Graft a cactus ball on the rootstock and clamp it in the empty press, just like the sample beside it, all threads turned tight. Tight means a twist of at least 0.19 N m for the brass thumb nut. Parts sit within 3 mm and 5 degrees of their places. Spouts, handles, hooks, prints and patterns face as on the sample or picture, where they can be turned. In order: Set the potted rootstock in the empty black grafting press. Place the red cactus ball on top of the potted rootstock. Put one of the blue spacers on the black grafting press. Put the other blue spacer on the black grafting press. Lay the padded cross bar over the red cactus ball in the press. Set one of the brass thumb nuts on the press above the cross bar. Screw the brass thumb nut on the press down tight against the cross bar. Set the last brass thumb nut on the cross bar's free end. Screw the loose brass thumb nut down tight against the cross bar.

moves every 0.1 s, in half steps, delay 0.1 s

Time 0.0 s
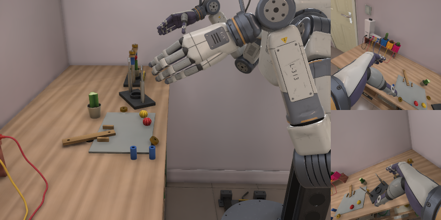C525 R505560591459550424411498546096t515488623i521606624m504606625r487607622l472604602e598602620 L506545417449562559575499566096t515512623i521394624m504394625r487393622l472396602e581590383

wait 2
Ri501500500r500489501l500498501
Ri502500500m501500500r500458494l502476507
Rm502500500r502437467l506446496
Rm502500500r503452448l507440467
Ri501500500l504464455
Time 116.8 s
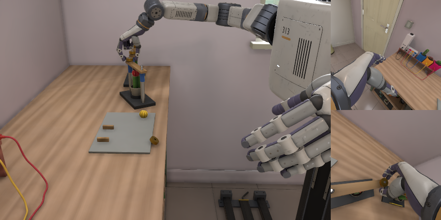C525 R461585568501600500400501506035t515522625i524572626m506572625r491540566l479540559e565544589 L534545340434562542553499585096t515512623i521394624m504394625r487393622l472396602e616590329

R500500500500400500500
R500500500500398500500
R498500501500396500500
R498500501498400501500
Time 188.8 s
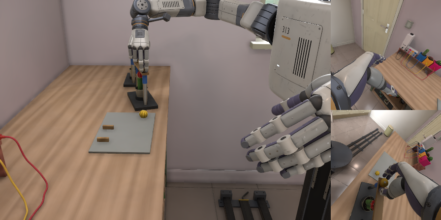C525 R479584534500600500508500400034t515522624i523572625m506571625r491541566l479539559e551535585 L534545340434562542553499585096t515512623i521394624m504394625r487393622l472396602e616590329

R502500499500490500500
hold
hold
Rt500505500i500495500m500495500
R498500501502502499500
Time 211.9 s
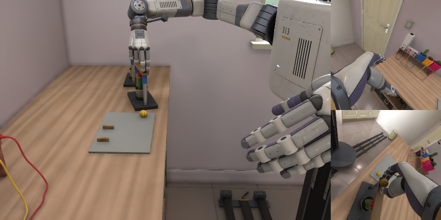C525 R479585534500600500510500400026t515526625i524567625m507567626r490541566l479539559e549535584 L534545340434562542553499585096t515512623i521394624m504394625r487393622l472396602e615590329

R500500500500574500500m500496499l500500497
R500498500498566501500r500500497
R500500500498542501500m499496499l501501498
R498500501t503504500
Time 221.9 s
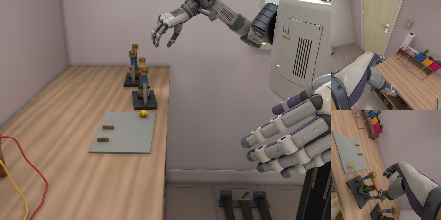C525 R497563542461591516422477441046t515516625i524577626m506577625r490540566l478539559e594564587 L534545340434562542553499585096t515512623i521394624m504394625r487393622l472396602e615590329

hold
hold
hold
hold
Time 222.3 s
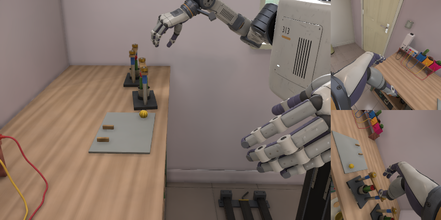C525 R497564542461591516422477441046t515516625i524577626m506577625r490540566l478539559e594564587 L534545340434562542553499585096t515512623i521394624m504394625r487393622l472396602e615590329

done
